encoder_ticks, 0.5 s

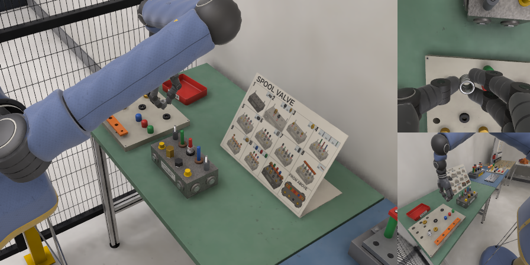R joints 116 19 -115 110 -67 18 6, 687 3 124, 0 0 -100, -99 12 0, 10, tips 0 -16 176, 15 16 177, -15 17 178. Torso joints 670. Base. Camera -191 -1191 1174, 51 59 -63, 75 -66 0
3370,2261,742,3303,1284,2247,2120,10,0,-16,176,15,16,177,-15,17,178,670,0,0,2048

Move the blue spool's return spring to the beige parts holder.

3325,2126,756,3170,1295,2255,2139,0,0,-8,172,15,10,175,-15,8,175,670,0,0,2048
